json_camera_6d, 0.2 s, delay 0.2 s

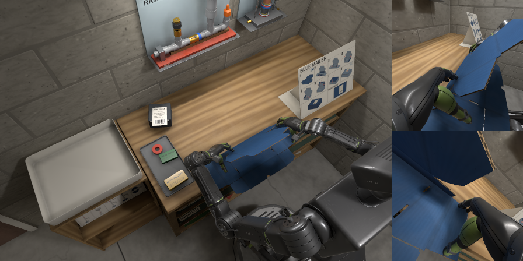R 478 11 1390, -1 49 87, -54 -74 40, 96, tips 15 -15 122, 21 106 124, 4 113 124, -13 107 122, -27 102 104. L 156 139 1244, 63 52 57, -31 85 -43, 96, tips 15 12 123, 20 -97 126, 4 -106 125, -13 -107 122, -28 -104 102. Base. Camera 1990, 0 -51 -86
{"right": {"position": [0.478, 0.011, 1.390], "rotation": [-0.843, 0.464, -0.271, -0.537, -0.740, 0.405], "gripper": 0.096, "thumb": [0.015, -0.015, 0.122], "index": [0.021, 0.106, 0.124], "middle": [0.004, 0.113, 0.124], "ring": [-0.013, 0.107, 0.122], "little": [-0.027, 0.102, 0.104]}, "left": {"position": [0.156, 0.139, 1.244], "rotation": [0.710, -0.097, -0.698, -0.307, 0.849, -0.430], "gripper": 0.096, "thumb": [0.015, 0.012, 0.123], "index": [0.020, -0.097, 0.126], "middle": [0.004, -0.106, 0.125], "ring": [-0.013, -0.107, 0.122], "little": [-0.028, -0.104, 0.102]}, "base": [0.000, 0.000, 0.000]}

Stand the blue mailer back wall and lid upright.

{"right": {"position": [0.481, 0.024, 1.403], "rotation": [-0.846, 0.459, -0.269, -0.532, -0.731, 0.427], "gripper": 0.094, "thumb": [0.020, -0.006, 0.124], "index": [0.021, 0.106, 0.124], "middle": [0.004, 0.096, 0.127], "ring": [-0.012, 0.107, 0.122], "little": [-0.028, 0.104, 0.102]}, "left": {"position": [0.164, 0.162, 1.255], "rotation": [0.776, 0.148, -0.613, -0.453, 0.807, -0.379], "gripper": 0.096, "thumb": [0.015, 0.012, 0.123], "index": [0.021, -0.096, 0.126], "middle": [0.004, -0.106, 0.125], "ring": [-0.013, -0.107, 0.122], "little": [-0.028, -0.104, 0.102]}, "base": [0.000, 0.000, -0.001]}
